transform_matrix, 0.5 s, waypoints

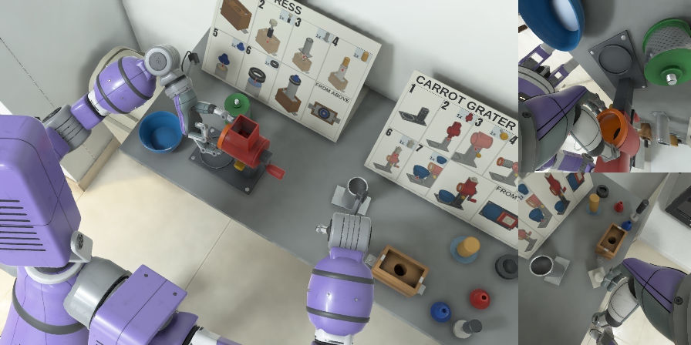R 406 -397 153, 9 59 -80, 0 -81 -59, 51, tips 14 14 124, 24 79 125, 6 80 125, -10 40 66. L 489 -70 163, 0 -100 0, 61 0 79, 66, tips 15 -4 124, 24 -86 125, 6 -85 125, -10 -43 56. Base. Camera 85 -427 1369, 29 19 -94, 52 -85 -1
right matrix: 0.996 -0.005 0.094 0.406 -0.059 -0.807 0.587 -0.397 0.073 -0.590 -0.804 0.153; gripper: 0.051; thumb: 0.014 0.014 0.124; index: 0.024 0.079 0.125; middle: 0.006 0.080 0.125; ring: -0.010 0.040 0.066
left matrix: 0.789 0.614 -0.003 0.489 -0.001 -0.003 -1.000 -0.070 -0.614 0.789 -0.002 0.163; gripper: 0.066; thumb: 0.015 -0.004 0.124; index: 0.024 -0.086 0.125; middle: 0.006 -0.085 0.125; ring: -0.010 -0.043 0.056
base: 0.000 0.000 0.000

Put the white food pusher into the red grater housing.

right matrix: 0.979 0.154 0.131 0.408 0.107 -0.944 0.311 -0.427 0.171 -0.291 -0.941 0.146; thumb: 0.014 0.013 0.124; ring: -0.010 0.041 0.065
left matrix: 0.789 0.614 -0.001 0.490 -0.001 0.000 -1.000 -0.070 -0.614 0.789 0.001 0.162; gripper: 0.051; thumb: 0.018 -0.030 0.122; index: 0.023 -0.072 0.125; middle: 0.007 -0.075 0.124; ring: -0.010 -0.042 0.056
